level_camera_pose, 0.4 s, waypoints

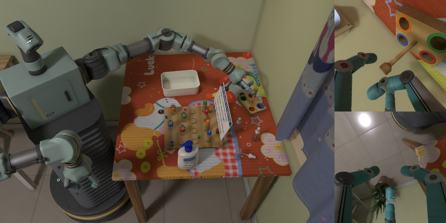R -320 897 422, 0 100 0, 81 0 59, 45, tips 0 -31 146, 27 15 146, -27 15 146. L 402 987 944, 75 53 -39, -47 85 24, 51, tips 0 -28 102, 31 -18 146, -31 -18 147. Base. Camera 1102, -2 77 64, 100 3 0
R420724355500600500581500559045t500500500i500500500m500500500 L601747486575553461453585524051t500500500i500500500m500500500 B500500500

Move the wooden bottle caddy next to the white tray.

L601747486575553461453585524045i493504502m508504502 B500501499
